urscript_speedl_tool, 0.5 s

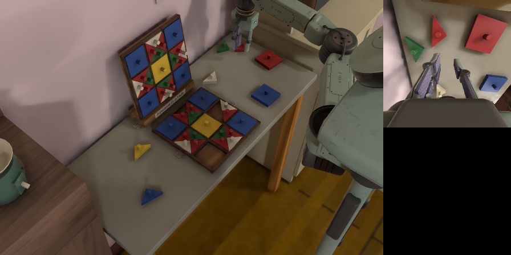R 175 1063 1265, 0 100 -1, 82 -1 -58, 30. Base. Camera 1133, -1 77 63, 100 1 0

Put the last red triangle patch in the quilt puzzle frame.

speedl(in_tool([0.092, -0.037, 0.018, 0.01, -0.01, 0.25]), a=5)
rq_move(191)
set_base([0.000, 0.000, 0.000])
